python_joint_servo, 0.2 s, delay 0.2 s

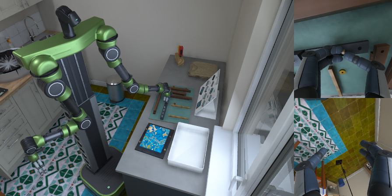R joints 100 -20 125 -20 -95 -100, 43 -494 196, 32 -13 -94, 95 0 32, 84, tips 0 -51 146, 12 50 147, -12 50 147. L joints 65 15 57 -32 -41 -128, 256 693 17, 0 0 -100, -14 99 0, 2, tips 0 11 129, 12 -9 131, -12 -7 130. Torso joints 799. Base. Camera 1065 -599 1443, -47 57 -67, 79 61 -3
right.servo_j([1.739, -0.345, 2.181, -0.351, -1.659, -1.742])
right.gripper.move(0.084)
right.move_thumb(0.000, -0.051, 0.146)
right.move_index(0.012, 0.050, 0.147)
right.move_middle(-0.012, 0.050, 0.147)
left.servo_j([1.137, 0.255, 0.987, -0.566, -0.710, -2.235])
left.gripper.move(0.002)
left.move_thumb(0.000, 0.011, 0.129)
left.move_index(0.012, -0.009, 0.131)
left.move_middle(-0.012, -0.007, 0.130)
torso.move(0.799)
base.move(0.000, 0.000, 0.000)

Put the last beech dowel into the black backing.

right.move_index(0.012, 0.051, 0.147)
left.servo_j([1.138, 0.217, 1.123, -0.510, -0.795, -2.312])
left.gripper.move(0.001)
left.move_thumb(0.000, 0.010, 0.129)
left.move_index(0.012, -0.008, 0.131)
left.move_middle(-0.012, -0.008, 0.130)
